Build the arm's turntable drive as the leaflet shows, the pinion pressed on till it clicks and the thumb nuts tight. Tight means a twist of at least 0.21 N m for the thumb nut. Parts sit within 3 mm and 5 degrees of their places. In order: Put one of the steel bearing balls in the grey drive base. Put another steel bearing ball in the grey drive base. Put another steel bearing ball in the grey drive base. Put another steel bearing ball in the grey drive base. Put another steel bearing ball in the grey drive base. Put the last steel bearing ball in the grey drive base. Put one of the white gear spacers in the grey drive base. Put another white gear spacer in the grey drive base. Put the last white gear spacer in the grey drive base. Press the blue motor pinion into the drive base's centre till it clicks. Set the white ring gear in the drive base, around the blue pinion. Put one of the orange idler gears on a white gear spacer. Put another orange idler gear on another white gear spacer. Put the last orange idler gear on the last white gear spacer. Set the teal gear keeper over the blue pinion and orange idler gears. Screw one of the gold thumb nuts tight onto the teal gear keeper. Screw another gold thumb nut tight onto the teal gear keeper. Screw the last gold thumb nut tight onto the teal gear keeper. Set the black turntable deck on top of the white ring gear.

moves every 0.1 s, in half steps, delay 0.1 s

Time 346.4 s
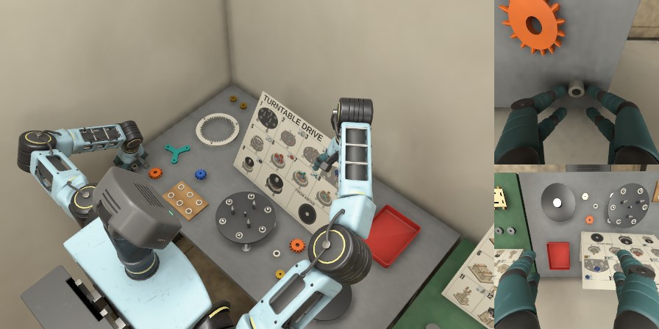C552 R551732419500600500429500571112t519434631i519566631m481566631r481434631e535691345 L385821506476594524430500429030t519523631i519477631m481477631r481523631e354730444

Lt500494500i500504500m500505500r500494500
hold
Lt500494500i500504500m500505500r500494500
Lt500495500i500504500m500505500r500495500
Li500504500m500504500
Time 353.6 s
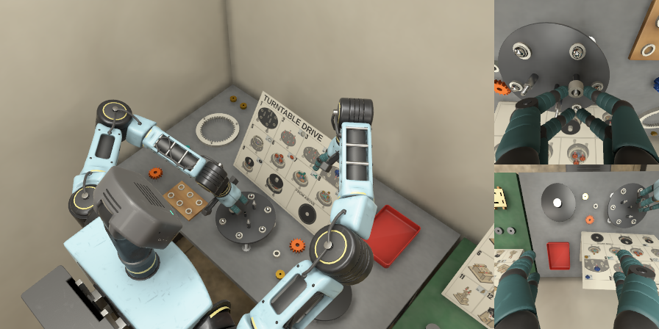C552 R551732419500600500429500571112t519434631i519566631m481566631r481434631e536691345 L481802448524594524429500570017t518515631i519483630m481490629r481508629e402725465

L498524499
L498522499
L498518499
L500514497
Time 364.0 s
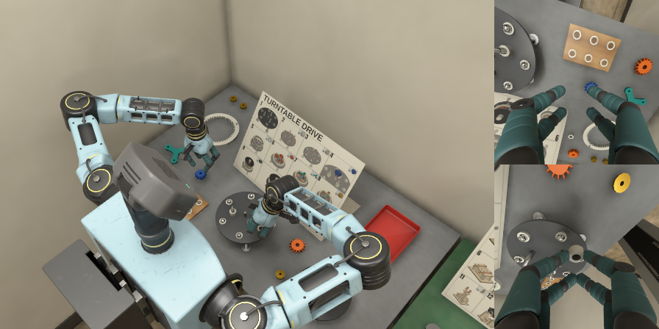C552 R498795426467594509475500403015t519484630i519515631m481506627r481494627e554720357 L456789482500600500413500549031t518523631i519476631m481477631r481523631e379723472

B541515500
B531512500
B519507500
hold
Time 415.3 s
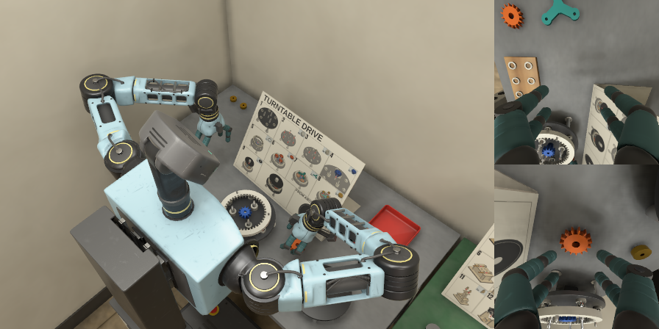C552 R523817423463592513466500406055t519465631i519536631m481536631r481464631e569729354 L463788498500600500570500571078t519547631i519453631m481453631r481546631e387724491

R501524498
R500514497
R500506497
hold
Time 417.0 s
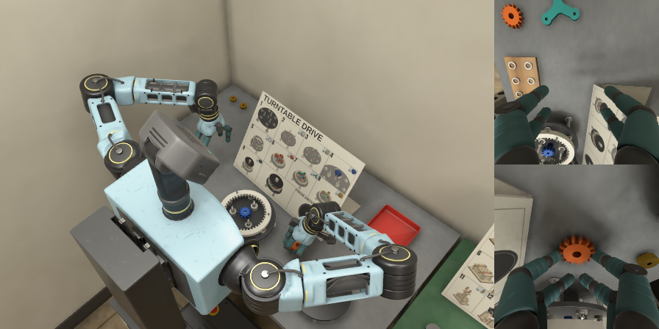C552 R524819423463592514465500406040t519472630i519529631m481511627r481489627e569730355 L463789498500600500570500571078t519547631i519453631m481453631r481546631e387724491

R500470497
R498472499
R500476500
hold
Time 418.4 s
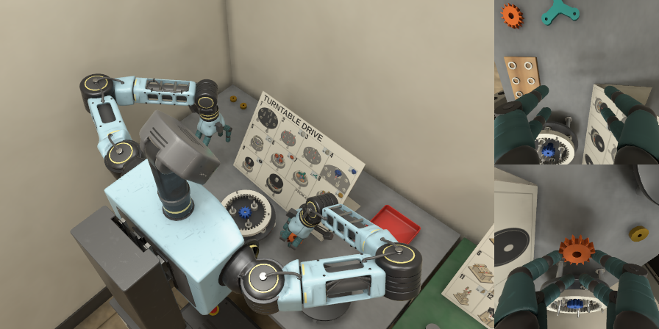C552 R521807424466592519452500412040t519472630i519529631m481511627r481489627e570723352 L463789498500600500570500571078t519547631i519453631m481453631r481546631e387724491

R405424530500574500500
R394444534502574501500
R393468536502568501500
R400484533500562503500
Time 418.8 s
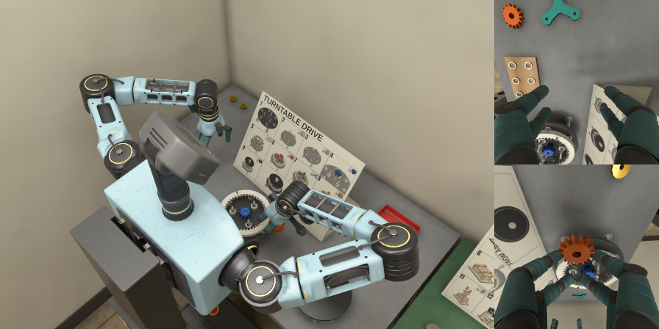C552 R507794430478593530421501439040t519472630i519529631m481511627r481489627e567715361 L463788498500600500570500571078t519547631i519453631m481453631r481546631e387724491

R415494527502552504500e454508601
R434500519503542502500
R460508509503526502500 L501498496
R482514504502514501500
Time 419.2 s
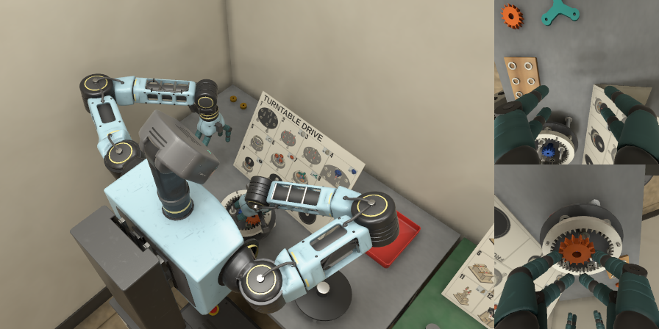C552 R492793436488592536406501467040t519472630i519529631m481511627r481489627e560715380 L463789498500600500570500571078t519547631i519453631m481453631r481546631e387724491

R496514499
hold
R500502497
hold
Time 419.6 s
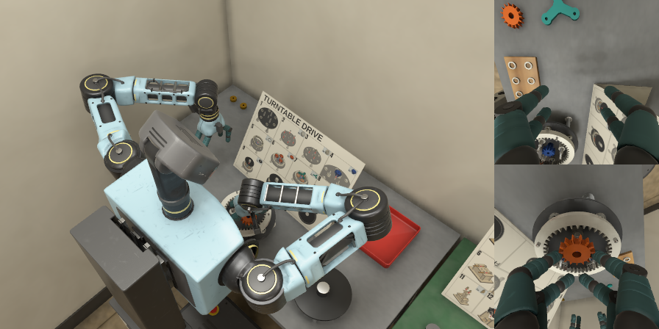C552 R490795437490592538404500473040t519472630i519529631m481511627r481489627e558717383 L463789498500600500570500571078t519547631i519453631m481453631r481546631e387724491

hold
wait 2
R500502497
R498506496
R498512496
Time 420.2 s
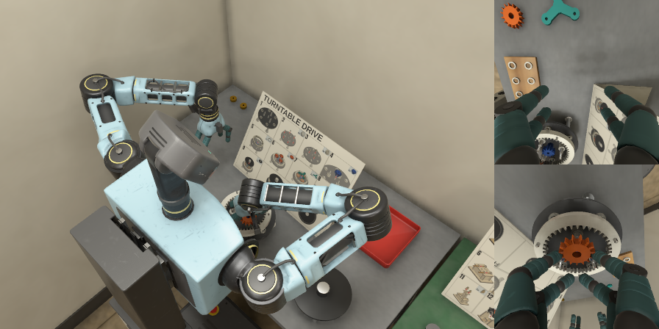C552 R490795437490592538404500473040t519472630i519529631m481511627r481489627e558718383 L463789498500600500570500571078t519547631i519453631m481453631r481546631e387724491

R500516497
R500518497
R500518497
R500514497
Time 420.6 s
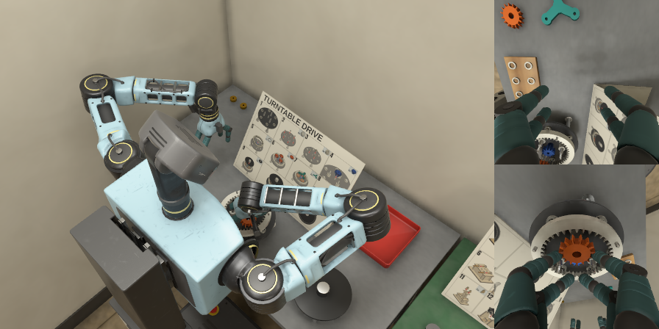C552 R489798437490592537404500473040t519472630i519529631m481511627r481489627e558720384 L463789498500600500570500571078t519547631i519453631m481453631r481546631e387724491

R500512497
R502512497
R502512497
R501512498
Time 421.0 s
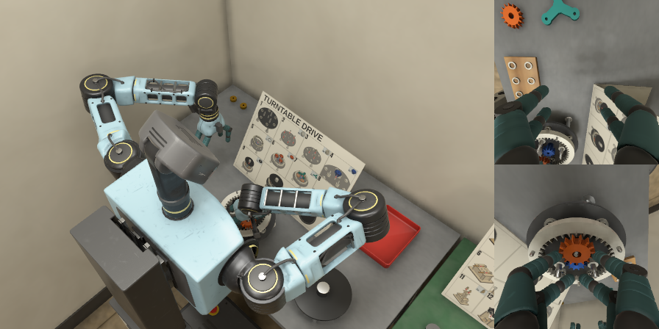C552 R489800437490592538404500473040t519472630i519529631m481511627r481489627e558722384 L463789498500600500570500571078t519547631i519453631m481453631r481546631e387724491

R500512497e496504505
R500512497e496502505
R500510497
R500508497
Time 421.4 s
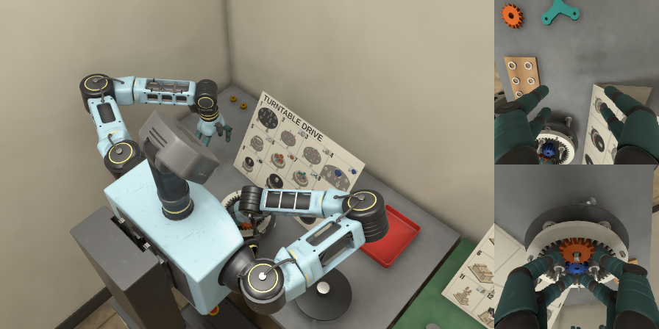C552 R489803437490592538404500473040t519472630i519529631m481511627r481489627e558722385 L463789498500600500570500571078t519547631i519453631m481453631r481546631e387724491

hold
hold
hold
Rt500509498i500486497 L490504497498496499500t500494500i500506500m500506500r500495500
Rt500503499i500495499 L478508496498490496500t500497500i500505500m500505500r500496500
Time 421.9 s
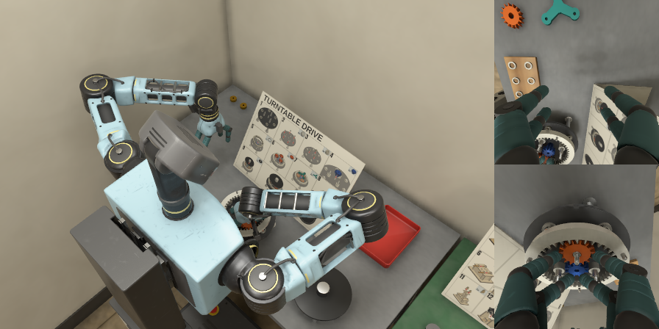C552 R489803437490592538404500473040t519472630i519529631m481511627r481489627e558723385 L463789498500600500570500571078t519547631i519453631m481453631r481546631e387725491

R500498497t500499500i500501500m500501500r500499500 L455518495493478492500t500486500i500522499m500522499r500479499
R500494497t500497500i500503500m500503500r500497500 L432526495491468488500t500495500i500505500m500505500r500496500
R500484497t500496500i500504500m500505501r500495501 L407536496490456484500t500495500i500503500m500503500r500496500
R501474496500502500500 L391544493488448480500r500502500
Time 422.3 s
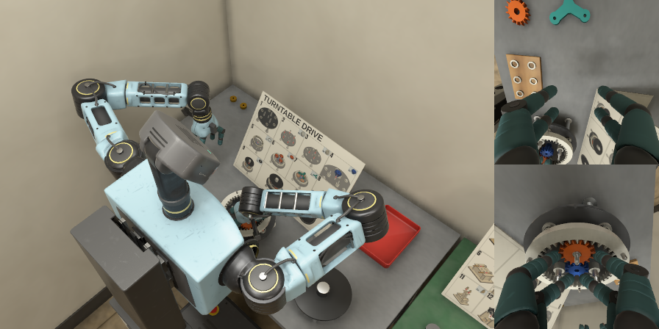C552 R489803437490592537404500473044t519470630i519531631m481512627r481488627e558722385 L457791498504600497562500578054t519536631i519466631m481466631r481534631e379726487

R509464495498502499500t500499500i500501500m500511502r500489502 L381548490489444479500e388526374
R524460489494504498500t500501500i500498500m500513502r500487502 L378550491490442477500e401526361
R552466480490508497500m500512502r500488502 L378548491494442475500e418522352
R580474469485510496500t500501501m500509502r500491502 L381548490494444475500e435518350
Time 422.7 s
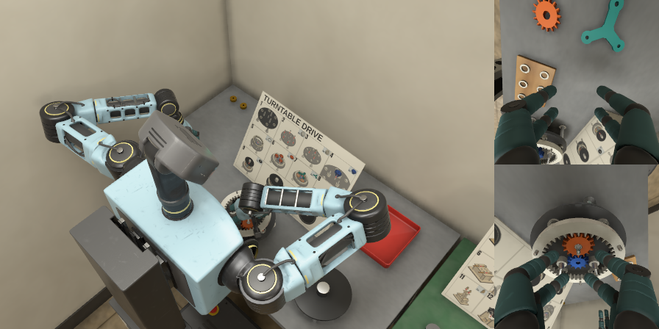C552 R491798436491593536403500474049t519468630i519533631m481521629r481479629e559719383 L437799497518598493535500594056t519536631i519464631m481464631r481536631e360730467

R605482460481514495500 L389546489497448478500
R617484455478514496500 L401542491499452479500
R625484451477516494500m500502501r500498501 L419538493500460484500
R628484450477516494500e524478402 L439534493500470487500
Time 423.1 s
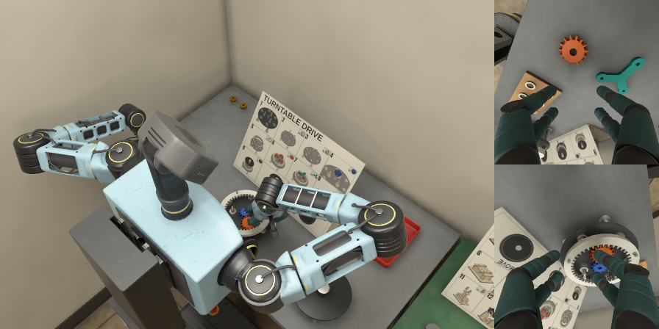C552 R509794429495596526402500482046t519469631i519531631m481530631r481470631e566713365 L417808497535594500501500600056t519536631i519464631m481464631r481536631e350733440

R628484450475516496500 L465528496501482493500e495490473
R627486452475516496500 L484522498e498486499
R624486452475516496500 L494514498e500484510
R616486456477514497500 L498506499
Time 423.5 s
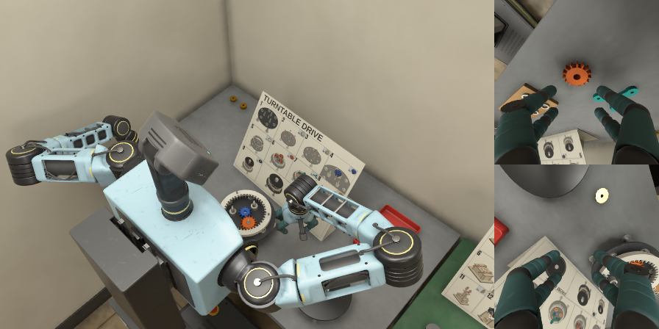C552 R530791420498599514400500491046t519469631i519531631m481531631r481469631e568711349 L411813497539592503490500600056t519536631i519464631m481464631r481536631e349732437

R598488460480512497500
R580490466484510498500
R557494476487508497500
R538496484
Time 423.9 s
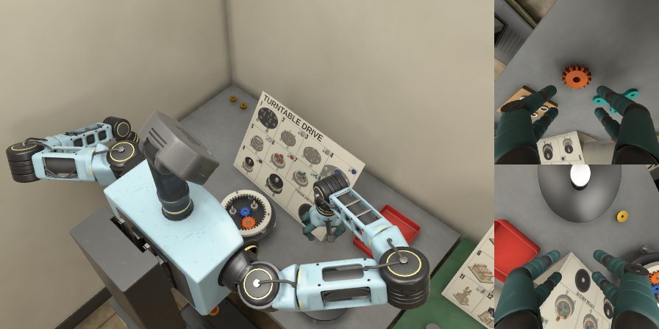C552 R545789414499600504400499497046t519469631i519531631m481531631r481469631e568712342 L411813497539592503490500600056t519536631i519464631m481464631r481536631e349731438

R520498490
hold
R504498495498500499500
hold
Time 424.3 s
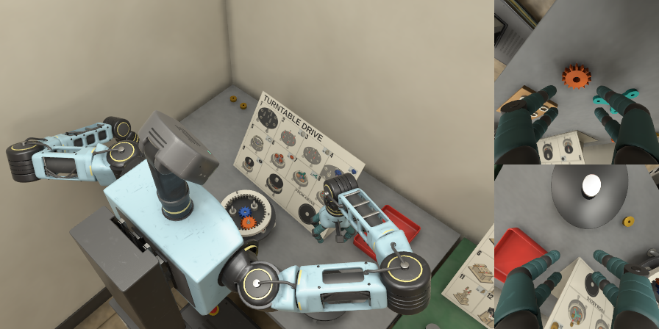C552 R549789412500600500400500499046t519469631i519531631m481531631r481469631e568712341 L411813497539592503490500600056t519536631i519464631m481464631r481536631e349731438

hold
hold
R498500499 L500506497
L500514497
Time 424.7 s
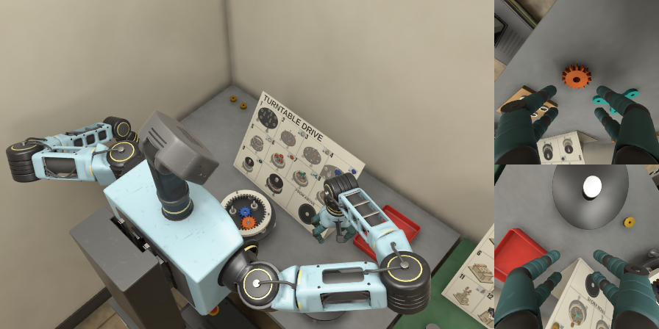C552 R550789412500600500400500499046t519469631i519531631m481531631r481469631e568712341 L411814497539592503490500600056t519536631i519464631m481464631r481536631e349731438

L500526497
L498534499
L498532499
L500524497
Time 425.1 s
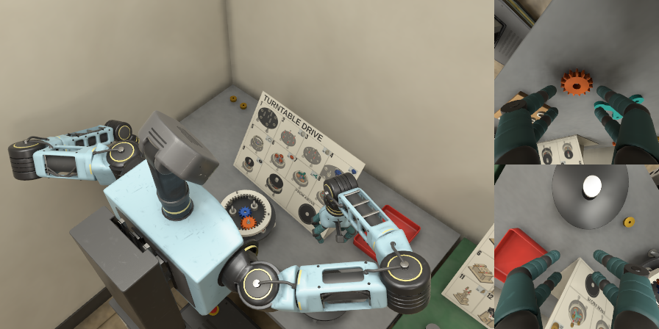C552 R550789412500600500400500499046t519469631i519531631m481531631r481469631e568712341 L411818497539592503491500600056t519536631i519464631m481464631r481536631e350732439

hold
hold
hold
hold
Lt500488500i500512500m500512500r500488500
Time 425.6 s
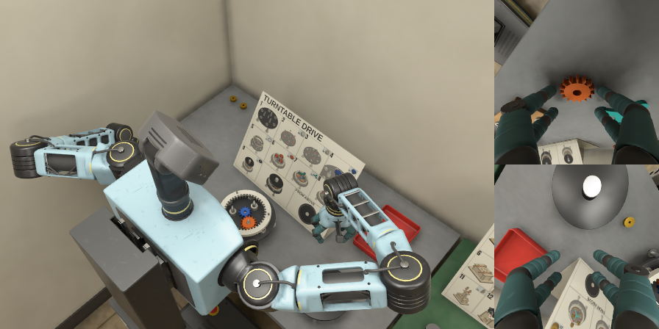C552 R549789412500600500400500499046t519469631i519531631m481531631r481469631e568712341 L411821496539592503490500600056t519536631i519464631m481464631r481536631e350732441

hold
Lt500493500i500508500m500508500r500492500
Lt500497499i500506499m500504499r500496499
Lt500493498i500513497m500508498r500492497
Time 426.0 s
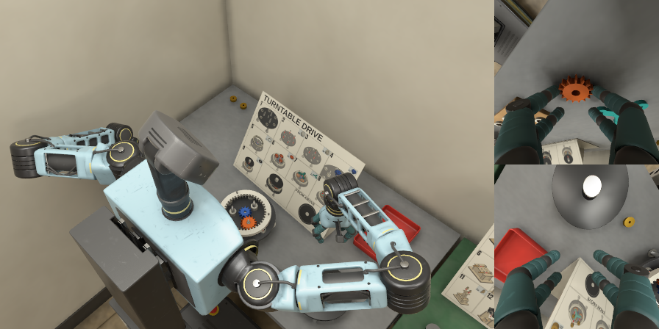C552 R550789412500600500400500499046t519469631i519531631m481531631r481469631e568712341 L411821496539592503490500600043t519529632i519469632m481474631r481526632e350732441

Lt500489496i500518495m500513496r500487495
Lr500489496
L498496499t500487497i500520495m500510497r500490497
L498492499
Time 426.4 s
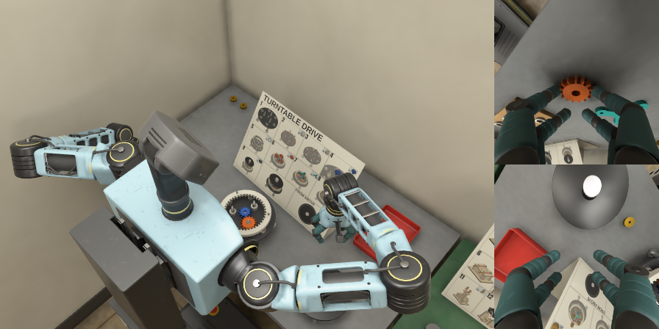C552 R550789412500600500400500499046t519469631i519531631m481531631r481469631e568712341 L411820496539592503490500600041t519527630i519471631m481486627r481514627e350732441

L500488497r500497500
L500480497
L500472497
L500470497e498498486
